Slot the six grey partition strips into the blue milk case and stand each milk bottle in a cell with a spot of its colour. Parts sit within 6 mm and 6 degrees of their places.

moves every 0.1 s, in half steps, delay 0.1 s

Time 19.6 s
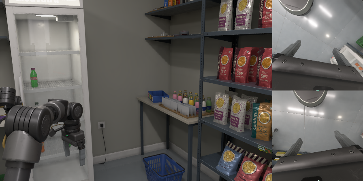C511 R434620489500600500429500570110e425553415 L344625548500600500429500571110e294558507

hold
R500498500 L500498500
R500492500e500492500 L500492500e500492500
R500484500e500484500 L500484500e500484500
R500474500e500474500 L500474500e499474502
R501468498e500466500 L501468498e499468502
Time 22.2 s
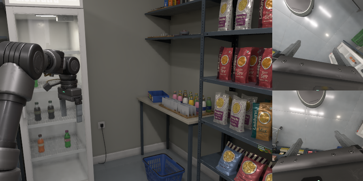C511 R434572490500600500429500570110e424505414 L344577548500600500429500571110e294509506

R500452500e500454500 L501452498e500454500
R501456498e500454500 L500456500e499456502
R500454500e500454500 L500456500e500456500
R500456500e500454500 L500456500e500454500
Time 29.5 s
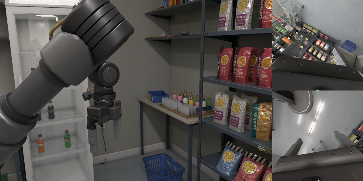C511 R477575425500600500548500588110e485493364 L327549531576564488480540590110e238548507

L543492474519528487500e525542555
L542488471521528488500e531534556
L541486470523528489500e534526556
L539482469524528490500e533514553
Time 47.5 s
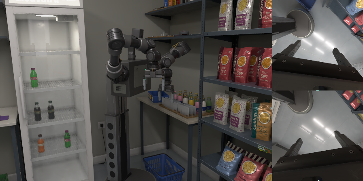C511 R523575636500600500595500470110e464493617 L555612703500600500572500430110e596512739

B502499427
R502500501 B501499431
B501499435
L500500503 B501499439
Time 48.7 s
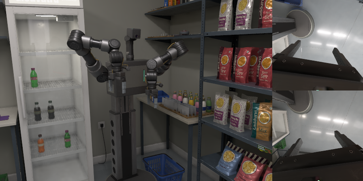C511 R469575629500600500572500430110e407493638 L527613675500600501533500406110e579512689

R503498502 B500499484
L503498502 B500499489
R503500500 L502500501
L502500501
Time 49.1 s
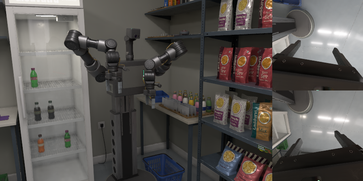C511 R465575629500600500569500428110e404493640 L525612673500600500530500405110e577512686

hold
hold
hold
B500500500
B493500500
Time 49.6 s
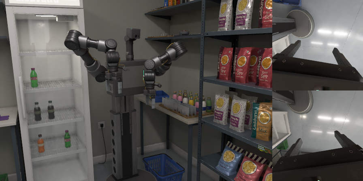C511 R465575629500600500569500428110e404493640 L525612673500600500530500405110e577512686

B479500500
B463500497
B451501491
B446501491
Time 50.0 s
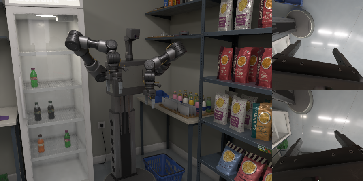C511 R463576636499600501571501429110e400493651 L523613682499600501532501405110e572512699

B448501492
B457502494
B473502494
B489502497
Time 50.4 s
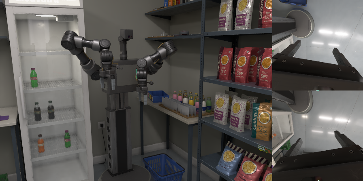C511 R450575657500600500570500428110e390493667 L510612701500600500530500405110e563512713

B499502505
B502502515
B501502526
B500502534
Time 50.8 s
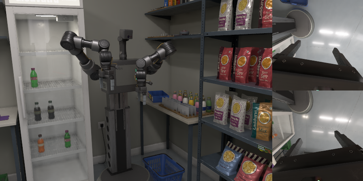C511 R453576656500600501571500430110e393493665 L512613701500600501532501405110e565512716

R503496507 L503498507 B500502541
B501502547
B501502554
B501502561
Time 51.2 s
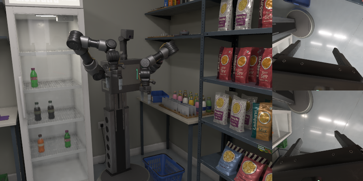C511 R468575656500600500579500439110e409492656 L521612708500600500543500410110e572512729

R503500500 B501502567
B501502572
B501502576
L500500503 B501502580
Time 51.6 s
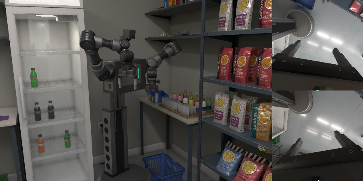C511 R493575657500600500590500455110e436492646 L535612719500600500560500420110e581512751

B501502583
B501502585
B500502586
R500500503 B500502588
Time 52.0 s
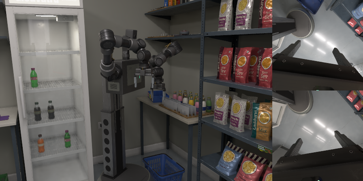C511 R522575666500600500598500478110e469492641 L547613736500600500578501437110e584512779

B500502586
B501502584
B501502582
B500502578
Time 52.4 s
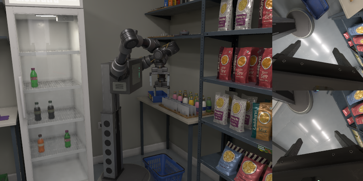C511 R549575682500600500600500503110e503492645 L556613756500600500591500458110e581512806

B500502575
B500502571
R497498500 B500502565
B499502557
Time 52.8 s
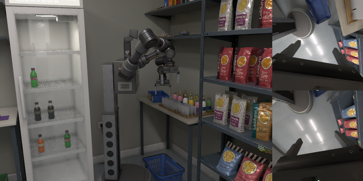C511 R568575701500600500597500524110e530492655 L559613775500600500598500478110e574512828

B499502551
B499502544
R497500498 B499503536
B499503527
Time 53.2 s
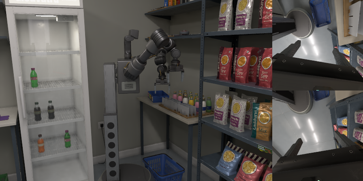C511 R578575715500600500593500538110e546492664 L559613787500600500600500492110e566512841

B498503519
R500500497 L500500497 B498503510
hold
hold
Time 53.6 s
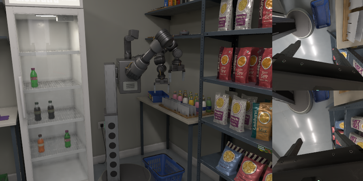C511 R580575720500600500591500542110e550493666 L558613791500600500600500497110e564512845

R498500499
hold
hold
L500498500
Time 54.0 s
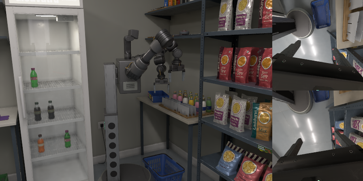C511 R580575720500600500591500542110e550493666 L558613791500600500600500497110e564512845

hold
hold
hold
L511504513501498498460 B500500500
L525508527503496500460
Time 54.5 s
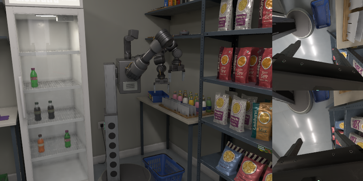C511 R580575720500600500591500542110e550493666 L558612791500600500600500497110e564512845

L548518553506490499460
L567526579509486501460
L576532603512482501460
L578536619512480501460e501522567
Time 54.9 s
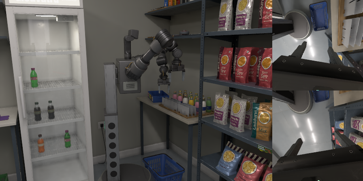C511 R580575720500600500591500542110e550493666 L568616803499600505600501504058e565516854

L571540628513478499473
L561544632513478499500
L549550635513478502500
L541554637513480502500
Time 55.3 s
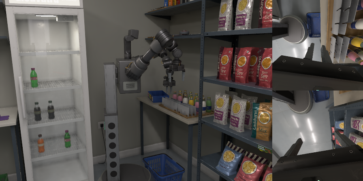C511 R580575720500600500591500542110e550493666 L582624828497599513598500519024e565522868

L528556637513480502500e494552571
L519554639513480502500e488554575
L508550631510482503500e485546566
L502544619510484503500
